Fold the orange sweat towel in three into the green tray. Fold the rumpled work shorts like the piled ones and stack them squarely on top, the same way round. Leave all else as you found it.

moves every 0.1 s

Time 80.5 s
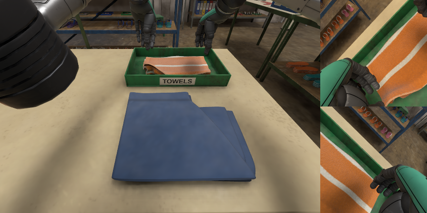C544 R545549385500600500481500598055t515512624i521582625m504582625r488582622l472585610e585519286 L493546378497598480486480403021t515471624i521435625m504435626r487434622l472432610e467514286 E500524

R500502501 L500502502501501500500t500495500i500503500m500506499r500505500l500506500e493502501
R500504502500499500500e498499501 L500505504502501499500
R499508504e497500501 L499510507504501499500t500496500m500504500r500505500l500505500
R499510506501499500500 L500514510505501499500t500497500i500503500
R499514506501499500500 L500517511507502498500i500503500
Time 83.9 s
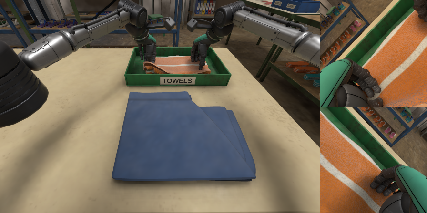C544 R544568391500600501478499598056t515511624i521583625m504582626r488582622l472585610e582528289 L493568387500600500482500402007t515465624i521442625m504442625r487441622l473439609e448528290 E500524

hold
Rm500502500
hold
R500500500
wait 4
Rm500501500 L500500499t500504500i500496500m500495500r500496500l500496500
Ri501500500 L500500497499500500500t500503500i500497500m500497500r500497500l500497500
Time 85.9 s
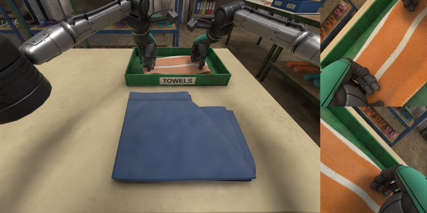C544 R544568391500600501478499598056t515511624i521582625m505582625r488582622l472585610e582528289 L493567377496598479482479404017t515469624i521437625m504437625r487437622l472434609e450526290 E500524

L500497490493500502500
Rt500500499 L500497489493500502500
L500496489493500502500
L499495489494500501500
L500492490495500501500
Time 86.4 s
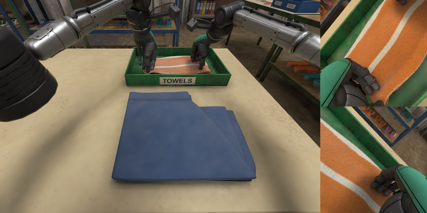C544 R544568391500600501478499598056t515511623i521582625m504582625r488582622l472585610e581528289 L493565371494595468483468407017t515469624i521437625m504437625r487437622l472434609e454524289 E500524

Rt500500501i501499500 L499489491497500501500
L500483492
Rm500500501 L499480494
L500480495501500500500
L500482496502500499500
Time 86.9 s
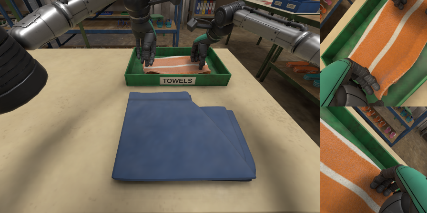C544 R544568391500600501478499598056t515511624i522582625m504582626r488582622l472585610e582528289 L493556368494594468483467407017t515469624i521437625m504437625r487437622l472434609e452521289 E500524

L500485497503500499500
Ri499500500 L499488498
L500492499502500500500
L500494499
Rt500499500m500501499
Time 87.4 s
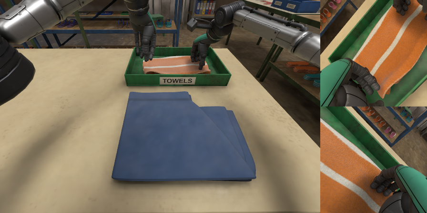C544 R544568391500600501478499598056t515511624i521582625m504582626r488582622l472585610e582528289 L493552367494596471483471406017t515469624i521437625m504437625r487437622l472434609e448519288 E500524

hold
Ri500501500
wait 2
R500495499
R500488498m500500501
R501479495
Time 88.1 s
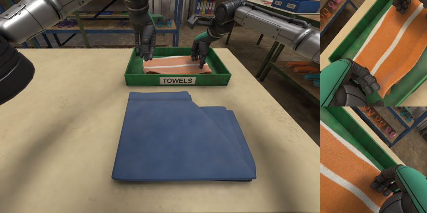C544 R544565390500600501478499598057t515511624i521583625m504583625r488582622l472585610e582527289 L493552367494596471483470406017t515469624i521437625m504437625r487437622l472434609e448519288 E500524

R500472492500500501500
R500469488500499501500t500501500
R499469484
R499472480501498500500
R498473476501497500500
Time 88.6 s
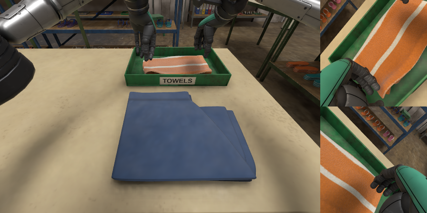C544 R544551383500600502476498597056t515511624i521583625m504583626r488582622l472585610e588522286 L493552367494596471483470406017t515469624i521437625m504437625r487437622l472434609e449519288 E500524

R497475472501497501500e523488488
R497475468501497501500
R496478464501497501500
R496481461501497500500
R495485460500497500500
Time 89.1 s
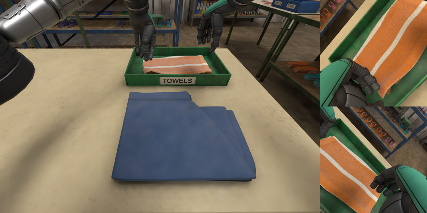C544 R542540366499600505471495596056t515511624i521583625m504583626r488582622l472585610e601517278 L493552367494596471483470406017t515469624i521437625m504437625r487437622l472434609e448519288 E500524

R495488462500497500500
R496492470e515496487
R497495479500499501500
R498498489 L500499500
hold
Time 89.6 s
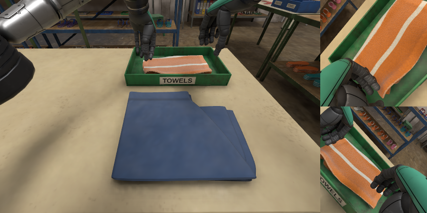C544 R541537354498600505469494595056t515512624i521583625m504583626r488582622l472585610e608516272 L493551367494596471483470406017t515469624i521437625m504437625r487437622l472434609e448518288 E500524

hold
hold
R500496499499499499500i500499500 L499494497t500501500i500499500m500498500r500498500l500499500e495494498
R500492498m500499500r500499500l500499500 L497488493501501500500t500503500i500497500m500497500r500497500l500497500e490491498
R500486497498500499500t500505500i500497500m500498500 L493479489502502499500t500504500i500496500m500496500r500496500l500496500
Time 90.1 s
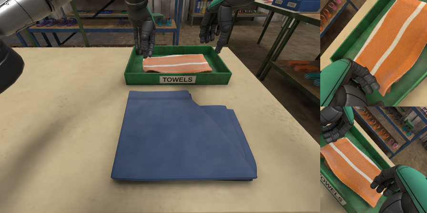C544 R541535354499600504469496595055t515512624i521582625m504582626r488582622l472584610e608516273 L492548366494596472482471406021t515471624i521435625m504435625r487434622l472432609e447517288 E500524

R499479497498500499500t500502500i500498500 L490471486503503499500m500498500l500498500
R499481497496499499500t500505500i500497500m500498500r500499500l500499500 L485469485503503499500t500504500i500496500m500496500r500496500l500496500
R499481500496499499500t500499500i501500500 L482469488503503499500i500498500m500498500r501498500l500498500
R498484502496499498500 L478471491503503499500t500505500i500495500m500495500r501495500l500495500
R495485502496499498500t500498500 L475473492503504499500t500502500i500498500m500498500r500498500l500498500
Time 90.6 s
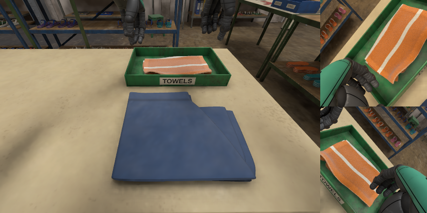C544 R541527353501600497467503594051t515514624i522580625m504580626r488581622l472583610e603511275 L484534360495597478477477405032t515477624i521429625m504430625r488429622l472427609e435512285 E500524

R492486503496499498500 L471474493503504499500t500505500i500495500m500495500r500495500l500495500
R489486504496498499500i499499500 L467476494502503499500t500502500i500498500m500498500r500498500l500498500
R486488506495498498500 L463479495502503499500t500505500i500495500m500495500r500495500l500495500e475494489
R484491507495498498500t500501500r500499500l500499500 L460481495503503499500t500502500i500498500m500498500r500498500l500498500
R482493507496499498500 L458484496503503499500t500505500i500495500m500495500r500496500l500495500
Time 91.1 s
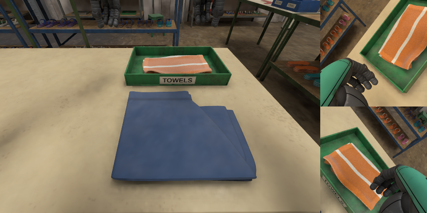C544 R534520356504599489465512593051t515514624i521579625m504580626r488581622l472582610e592506280 L466523357495599484471483406041t515481624i521424625m504425625r488424622l472422609e423509280 E500524

R483494507497499499500e476490506 L461486497502503499500t500502500i500498500m500498500r500498500l500498500
R487496506498499499500 L469491498501502500500t500504500i500497500m500497500r500497500l500497500
R491498505498499499500 L479495499501501500500m500498500
L490498500
R498500501500500500500
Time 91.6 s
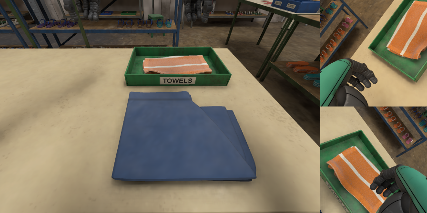C544 R529519358506599485464516592050t515514624i521579625m504580626r488580622l472582610e582504282 L454520357496599486468485406049t515485624i521421625m504421625r488421622l472419609e416510276 E500524

L500499500
hold
hold
hold
L500500500
B500503500
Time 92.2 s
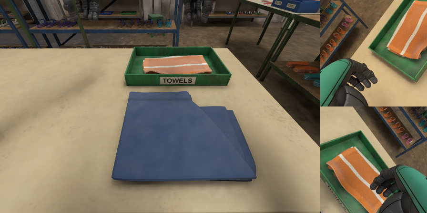C544 R529519358506599486464515592050t515514624i521579625m504580626r488580622l472582610e582504282 L454520357495599486468485406049t515485624i521421625m504421625r488421622l472419609e416510276 E500524

B499507500
B499513500
B499519500
B499526500
B498531500
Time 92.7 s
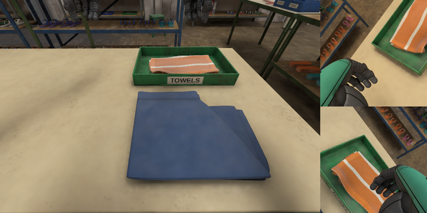C544 R529520358506599486464515592050t515514624i521579625m504580626r488580622l472582610e584504282 L454520357495599486468485406049t515485624i521421625m504421625r488421622l472419609e417510276 E500524

B497536500
B497540500
B496545500
B496550500
B496555500
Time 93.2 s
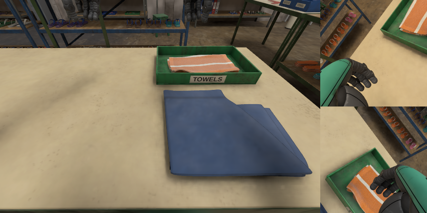C544 R529520358506599486464515592050t515514624i521579625m504580626r488580622l472582610e585504282 L454520357495599486468485406049t515485624i521421625m504421625r488421622l472419609e418510276 E500524

B496558500
B496561500
B496565500
B495568500
B495570500
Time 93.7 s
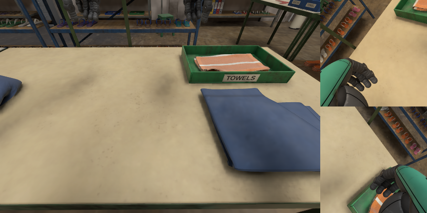C544 R529520358506599486464515592050t515514624i521579625m504580626r488580622l472582610e586504282 L454520357495599485468485406049t515485624i521421625m504421625r488421622l472419609e419510276 E500524

B495572500
B495574500
B494574500
B494575500
B495575500
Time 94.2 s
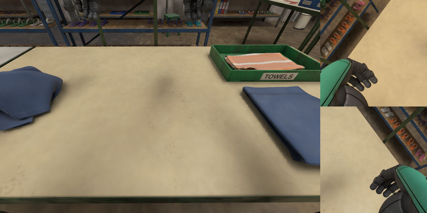C544 R529519358506599486464515592050t515514624i521579625m504580626r488580622l472582610e586504283 L454520357495599486468485406049t515485624i521421625m504421625r488421622l472419609e420510277 E500524

B495575499
B495574500
B495573500
B495571500
B495569500
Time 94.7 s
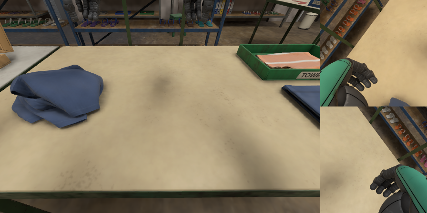C544 R529519358506599486464515592050t515514624i521579625m504580626r488580622l472582610e586504283 L454520357495599486468485406049t515485624i521421625m504421625r488421622l472419609e420510277 E500524

B495567500
B495564500
B496560500
B496556500
B496552500
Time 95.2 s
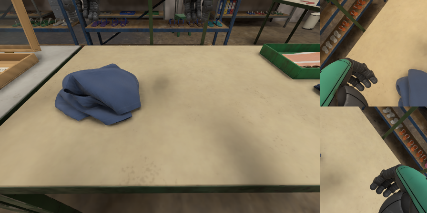C544 R529519358506599486464515592050t515514624i521579625m504580626r488580622l472582610e583504282 L454520357496599486468485406049t515485624i521421625m504421625r488421622l472419609e416510276 E500524

B496548500
B497544500
B498539500
B498534500
B498528500
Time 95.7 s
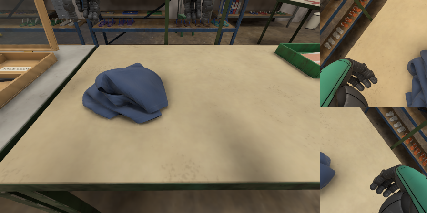C544 R529519358506599486464515592050t515514624i521579625m504580626r488580622l472582610e584504282 L454520357496599486468485406049t515485624i521421625m504421625r488421622l472419609e418510276 E500524

B498522500
B499517500
B499511500
B499506500
hold
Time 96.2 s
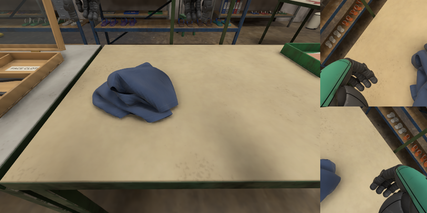C544 R529519358506599486464515592050t515514624i521579625m504580626r488580622l472582610e583504282 L454520357496599485468485406049t515485624i521421625m504421625r488421622l472419609e416510276 E500524

hold
hold
hold
hold
L501503499500501500500m500501500
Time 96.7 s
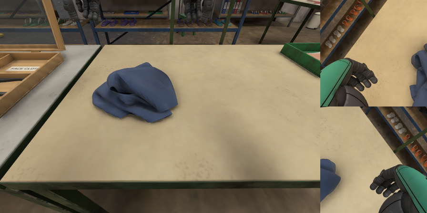C544 R529519358506599486464515592050t515514624i521579625m504580626r488580622l472582610e582504282 L454520357495599486468485406049t515485624i521421625m504421625r488421622l472419609e416510276 E500524

L504507499501503499500t500498500i500502500m500502500r500502500l500502500
L506513499502505499500t501494500m500501500
L507519499502507499500t500498500i500502500m500502500r500502500l500503500
L509524500503509498500t500495500i500503500r500502500
L510527500503510498500t501487498i500508499m500505499r500504500l500504500
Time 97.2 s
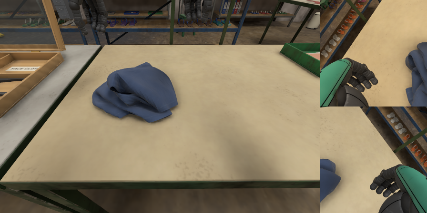C544 R529519358506599486464515592050t515514624i521579625m504580626r488580622l472582610e582504282 L458528357496599490458489410041t515480624i521424625m504423625r488423622l472422609e412515276 E500524

L510529499503511498500t500498500i500504500m500504500
L509530498503511498500t500493499i500504500m500503500r500504500l500504500
L508530499504511497500t499503501i500501501
L507530499504510497500t500499500i500501500r500503500l501502500e489516495
L506531499503508498500t501492499i500506499m500503500e490514495
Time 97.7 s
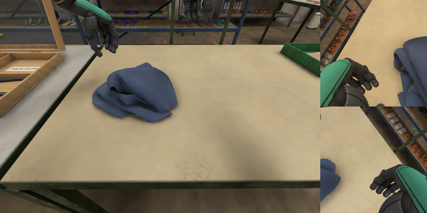C544 R529520358506599486464515592050t515514624i521579625m504580626r488580622l472582610e582504282 L462544357498600497442496419031t515475624i521430625m504427625r488429622l472427609e407525274 E500524

L506531499502506498500t500501500i500501499m500501500l500501500
L506532499501504498500t500498500i500502500m500501500l500501500
L505530500501503498500t499505501i500498501m500502500r500501500
L504528499501502499500
L503525499501502499500i500499500
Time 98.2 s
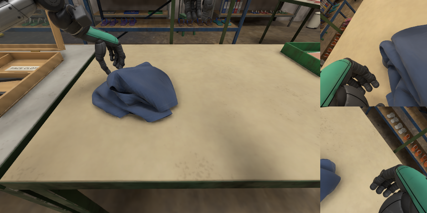C544 R529519358506599486464515592050t515514624i521579625m504580626r488580622l472582610e582504282 L465559357500600499437499423029t515475624i521431626m504430625r488430622l472428609e404532272 E500524

L502518499
L501513500501501500500
hold
hold
L500499499
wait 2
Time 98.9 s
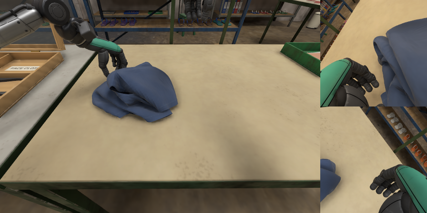C544 R529519358506599486464515592050t515514624i521579625m504580626r488580622l472582610e582504282 L465563357500600500436500423030t515476624i521431625m504431625r488430622l472428609e403534272 E500524

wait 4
L500502499
L501505499
L501508499
L501509499
L500510499
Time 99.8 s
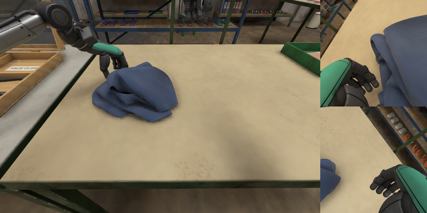C544 R529519358506599486464515592050t515514624i521579625m504580626r488580622l472582610e582504282 L465566356500600500436500423030t515476624i521431625m504431625r488430622l472428609e403536271 E500524

L500509499
L500507498499501500500
L499505497
L498503494e495498495
L496502492
